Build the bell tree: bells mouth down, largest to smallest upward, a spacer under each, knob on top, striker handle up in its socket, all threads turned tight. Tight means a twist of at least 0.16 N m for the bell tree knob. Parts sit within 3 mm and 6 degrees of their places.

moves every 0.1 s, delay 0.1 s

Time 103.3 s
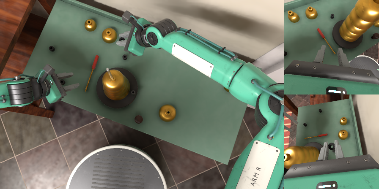C582 R477720328438577518528500596018e574642258 L433742297556576533552499415036e329651250

R495448473500489500500e513477492 L465529507500495500500
R495445473500489501500e510476493 L474519505500497500500
R495447472499489501500e508477493 L486510502
R494450469499489501500
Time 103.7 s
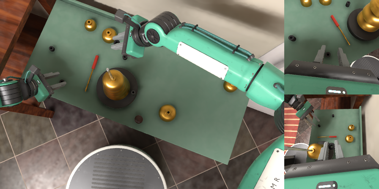C582 R475698317437577509513499599018e579630255 L418754301553576537558499419036e325655244

R493460462500491500500 L500498500
R492474456500493500500e508485492 L501499499
R493488460e507489493
R494497468e504495496
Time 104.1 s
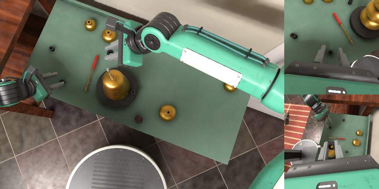C582 R472682302436577501501499600018e583621251 L417755301552577537558500419036e325655244

R497501482e501499499
R499501493500499500500e501502500
Re499501501
R501499499
